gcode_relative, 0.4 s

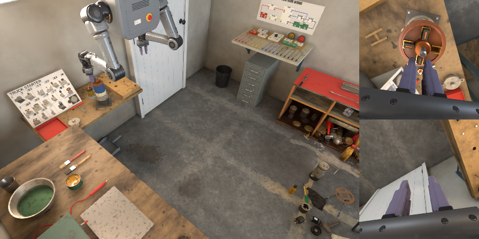R 250 -264 276, 0 0 -100, 34 94 0, 35. L 288 253 241, 0 0 -100, -82 57 0, 16. Base. Camera -1151 902 1266, 45 -54 -72, -76 -65 1

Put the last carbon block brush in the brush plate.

T2 G91 G1 X-1.0 Y-3.4 Z50.2 A0.0 B-0.1 C-0.5 S20.7
